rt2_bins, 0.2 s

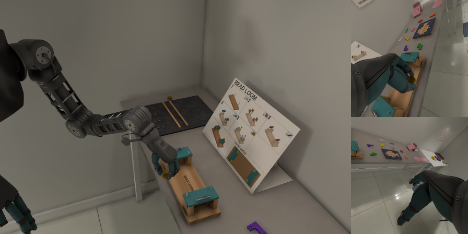R 433 -155 298, 0 0 -100, 100 0 0, 96, tips 15 -12 123, 24 105 124, 6 106 125, -10 40 66. L 546 295 112, 0 0 -100, -99 -13 0, 19, tips 15 -29 125, 24 -64 126, 6 -63 125, -10 -43 56. Base. Camera 971 -333 866, -43 71 -56, 85 52 0

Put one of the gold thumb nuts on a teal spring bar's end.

0 128 128 128 128 128 128 0 128 128 128 128 128 128 128 128 128 128 128 128 165 121 134 129 127 149 243 128 128 128 128 128 128 128 128 128 128 128 128 128 128 128
